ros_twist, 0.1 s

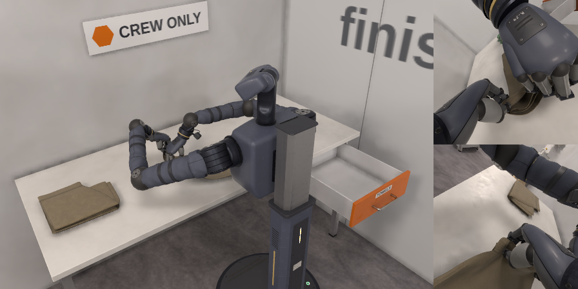R 432 208 883, 0 -7 -100, 9 99 -7, 0, tips 12 49 120, 22 60 126, 2 63 128, -12 53 122, -27 54 110. L 559 207 881, 1 -8 -100, -5 100 -8, 0, tips 18 -50 121, 22 -58 126, 4 -53 124, -13 -49 121, -28 -51 109. Base. Camera -930 855 1877, 72 -46 -51, -56 -83 -4

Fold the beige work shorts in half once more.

right_twist: {linear: {x: -0.006, y: -0.072, z: 0.115}, angular: {x: 0.11, y: -0.01, z: 0.00}}
right_gripper: {position: 0.000}
right_thumb: {thumb_x: 0.000, thumb_y: 0.000, thumb_z: 0.000}
right_index: {index_x: 0.000, index_y: 0.000, index_z: 0.000}
right_middle: {middle_x: 0.000, middle_y: 0.000, middle_z: 0.000}
right_ring: {ring_x: 0.000, ring_y: 0.000, ring_z: 0.000}
right_little: {little_x: 0.000, little_y: 0.000, little_z: 0.000}
left_twist: {linear: {x: -0.007, y: -0.074, z: 0.113}, angular: {x: 0.04, y: 0.00, z: 0.00}}
left_gripper: {position: 0.000}
left_thumb: {thumb_x: 0.000, thumb_y: 0.000, thumb_z: 0.000}
left_index: {index_x: 0.000, index_y: 0.000, index_z: 0.000}
left_middle: {middle_x: 0.000, middle_y: 0.000, middle_z: 0.000}
left_ring: {ring_x: 0.000, ring_y: 0.000, ring_z: 0.000}
left_little: {little_x: 0.000, little_y: 0.000, little_z: 0.000}
cmd_vel: {linear: {x: 0.000, y: 0.000}, angular: {z: 0.00}}
